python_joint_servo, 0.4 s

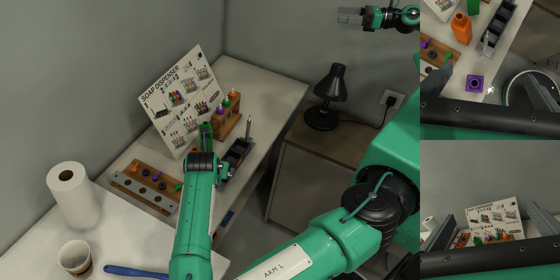R joints 58 110 -55 134 -25 0 -42, 499 -386 531, 89 46 -7, 43 -87 -22, 110. L joints 79 77 -85 127 -89 50 -11, 495 252 286, 31 -52 -79, -86 -52 1, 110. Torso joints 795. Base. Camera 50 748 1136, 46 -50 -74, -73 -68 1
right.servo_j([1.016, 1.916, -0.963, 2.340, -0.434, 0.003, -0.735])
right.gripper.move(0.110)
left.servo_j([1.375, 1.338, -1.486, 2.224, -1.553, 0.867, -0.184])
left.gripper.move(0.110)
torso.move(0.795)
base.move(0.000, 0.000, 0.000)

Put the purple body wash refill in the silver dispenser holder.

right.servo_j([1.014, 1.916, -0.961, 2.339, -0.433, 0.003, -0.735])
left.servo_j([1.474, 1.397, -1.632, 2.209, -1.565, 0.837, -0.194])
